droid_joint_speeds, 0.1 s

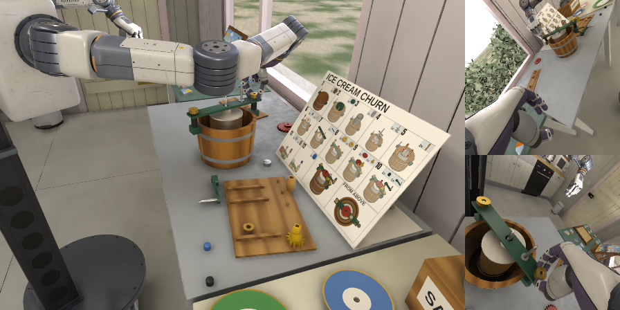R joints 80 53 -74 63 118 -92 -85, 579 -351 968, -1 -1 -100, -11 99 -1, 19, tips 14 32 123, 24 65 125, 6 66 124, -10 40 63, -21 39 56. L joints 101 70 -98 112 110 -57 -25, 488 239 1012, 0 0 -100, -45 89 0, 35, tips 15 -22 125, 24 -72 126, 6 -71 125, -10 -40 66, -21 -39 60. Torso joints 673. Base. Camera -160 -980 1341, 60 60 -53, 70 -71 0

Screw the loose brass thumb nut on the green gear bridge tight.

[0.01, 0.65, -0.25, 1.09, -0.53, 1.40, 2.18, 0.97, 0.000, 0.000, 0.000, 0.000, 0.000, 0.000, 0.000, 0.000, 0.000, 0.000, -0.001, -0.016, 0.000, 0.000, 0.000, 0.00, -0.01, 0.00, -0.01, 0.00, 0.00, 0.01, 0.64, 0.000, 0.000, 0.000, 0.000, 0.000, 0.000, 0.000, 0.000, 0.000, 0.000, 0.000, 0.000, 0.000, 0.000, 0.000, -0.002, 0.000, 0.000, 0.00]
